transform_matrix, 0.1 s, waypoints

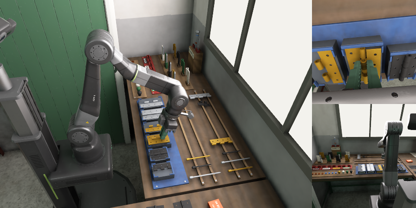R 431 -92 53, -29 0 -96, 0 -100 0, 11. Base. Camera 279 -835 881, 13 76 -64, 98 -18 -2
matrix: 0.956 -0.004 -0.295 0.431 -0.005 -1.000 -0.003 -0.092 -0.295 0.004 -0.956 0.053; gripper: 0.011
base: 0.000 0.000 0.000

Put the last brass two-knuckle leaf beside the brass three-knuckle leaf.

matrix: 0.954 0.005 -0.299 0.430 0.001 -1.000 -0.013 -0.092 -0.299 0.012 -0.954 0.054; gripper: 0.000
